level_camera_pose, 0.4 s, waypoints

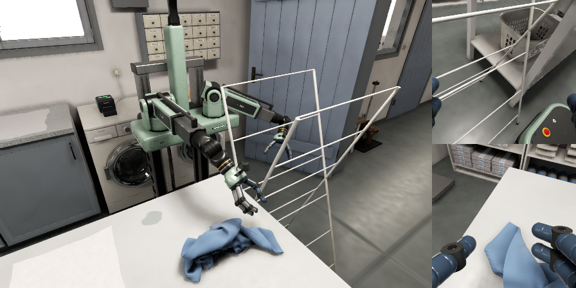R 128 573 617, 62 56 -55, -60 -12 -79, 57, tips 0 -38 145, 12 36 146, -12 36 146. L 354 763 1236, -30 54 -79, -95 -20 23, 126, tips 0 75 145, 12 -74 147, -12 -74 147. Camera 1583, -1 48 88, 100 2 0
R532643404562556445440488421057t500500500i500500500m500500500 L588691559470554421405480523126t500500500i500500500m500500500

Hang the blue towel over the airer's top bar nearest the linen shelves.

R534644404560557443438488423060t500498500i500502500m500502500 L588691559470554421405481523126
